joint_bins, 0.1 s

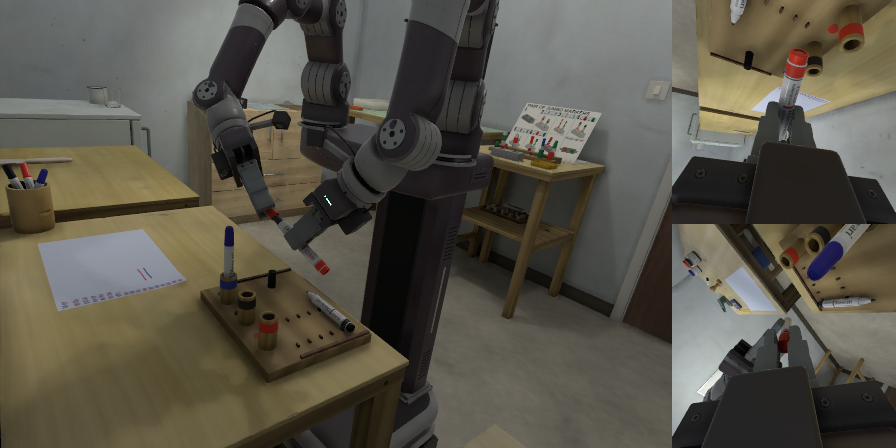R joints -21 17 56 72 82 47 -17, 435 130 938, 3 79 -61, -47 -53 -70, 13. L joints 26 27 25 110 66 45 20, 415 200 907, 23 -61 -76, 95 29 6, 15. Torso joints 690. Base. Camera 786 668 1155, -65 -68 -35, -75 66 10

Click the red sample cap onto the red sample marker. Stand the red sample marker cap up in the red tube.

125 130 129 126 131 126 127 1 128 128 128 128 128 128 128 0 128 128 128 128
